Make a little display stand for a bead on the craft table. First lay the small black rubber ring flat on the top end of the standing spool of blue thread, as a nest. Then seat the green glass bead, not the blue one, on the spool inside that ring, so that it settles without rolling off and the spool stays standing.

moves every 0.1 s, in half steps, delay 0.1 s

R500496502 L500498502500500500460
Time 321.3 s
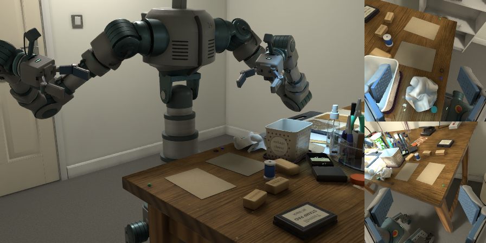C515 R433534466592530474466526409096e379559548 L550545510448550431418493557096e609570600

L499500494500500500460
L496502483500498500460
L486508468501494498460
L473514457505490497471
L457524451507484494500
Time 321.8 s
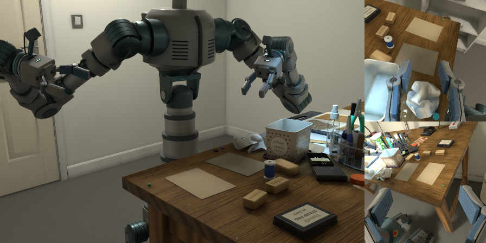C515 R433534466592530474466526410096e379559547 L547547503451552430416492553034e606572591

L440534451510478491500
L432544466512472491500
L503498503500500500500
L500500500
hold
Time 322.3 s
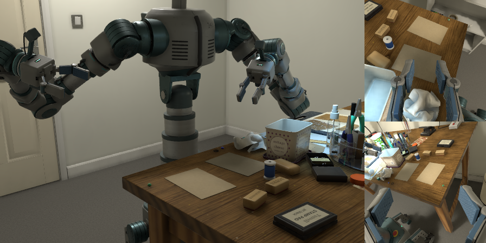C515 R433533466592530474466526409096e379559547 L543550500455555429413493550034e603573587

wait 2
R500494502 L501494504
R501484504e498486500 L501484504e504484499
R501468504e494470501 L500468502e507462502
R501454504e494458500 L500454502e507448502
R499444504e493452498 L501446504e506444500
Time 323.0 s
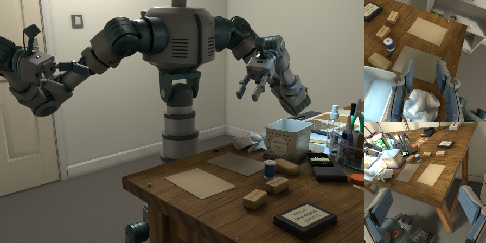C515 R433528466592530474466526409096e378554547 L543544500455555429413493550034e604566586

R500444502e493452498 L501446504e504446499
R500450502e493454498 L501450504e502450501
R500458502e496458501 L501458504e501454504
R500458502e498460500 L500460502e501454504
R501456504e498460499 L500458502e501454504
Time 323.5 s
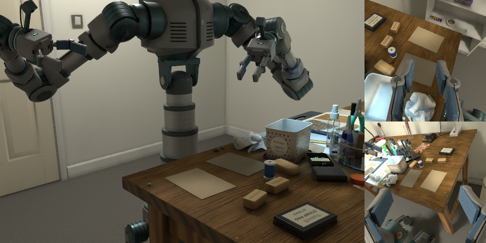C515 R432515466592530474466526410096e377541547 L543531500455555429414493550034e605552587

R501458504e498460500 L500458502e501454504
R502458501e498458500 L501460504e501456504
R502464501e499462502 L501466504e500458508
R501478504e501472504 L500478502e499468511
L500492502
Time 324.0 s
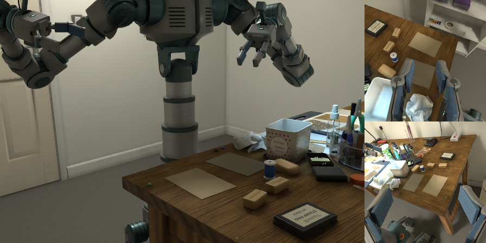C515 R433506466592530474466526409096e377531548 L543522500455555429413493550034e605541590

hold
hold
hold
hold
R512504507499496502460 L501496504
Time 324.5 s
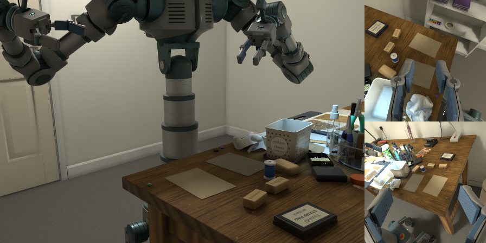C515 R433506466592530474466526410096e377531548 L543522500455555429414493550034e605541590

R526514514497492505460
R545526522496488507460
R561536528494484510460
R572546533493480514471
R580554538492476517500
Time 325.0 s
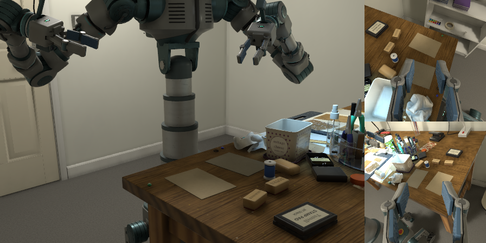C515 R444514470592536483475520405036e378532548 L543522500455555429413493550034e605541590

R584558541492474517500
R586558540491474515500
R584560541491474515500
R584560541490476517500
R582560539490476517500
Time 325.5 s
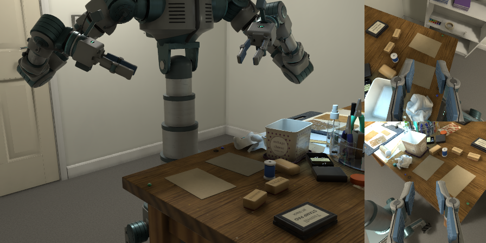C515 R467531480588548502496510401033e378531541 L543522500455555429413493550034e605541590

R582562539492474517500
R580564538492476517500
R579564536490476517500e523500420
R577566536490476517500e540516422
R577568534492476517500e557532430
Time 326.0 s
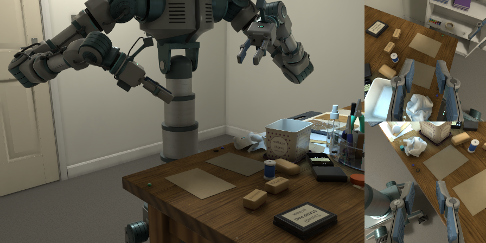C515 R490549490577562517519503402033e383531521 L543522500455555429413493550034e605541590

R575570535492476517500e572548443
R572570533491476515500e581558461
R565570529493480512500
R558568525494488508500
R546560519
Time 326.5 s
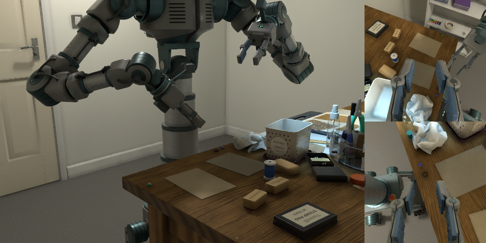C515 R509569499563573527539500408033e402545512 L543522500455555429413493550034e605541590

R533548516499498502500
R519534510
R510522506
R505510505
hold
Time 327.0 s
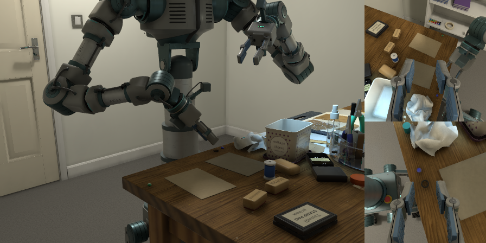C515 R516580502562574527540500408033e408549515 L543522500455555429414493550034e605541590

hold
R498496500
R500498502500502498483
R510502506
R519506510500502500500
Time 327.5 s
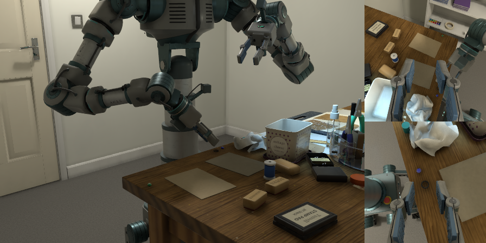C515 R517581502563573527539500408025e408550515 L543522500455555429414493550034e605541590

R519512510
R517516510500504500500
R510514508
R503510503
R500504502
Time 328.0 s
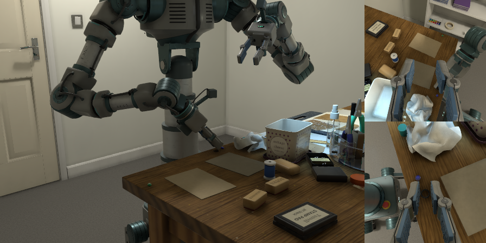C515 R521585504563573526538500407016e411552517 L543522500455555429414493550034e605541590

hold
hold
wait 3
R499494502
hold
hold
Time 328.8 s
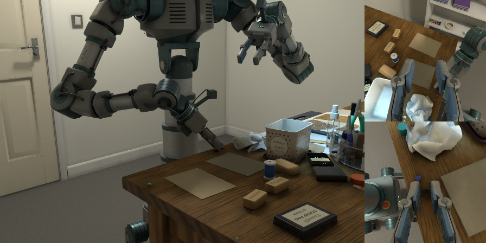C515 R521585504563573526538500407016e411552517 L543522500455555429414493550034e605541590

hold
R500498502
R501500504
R501500504
R501502504
hold
R499500502
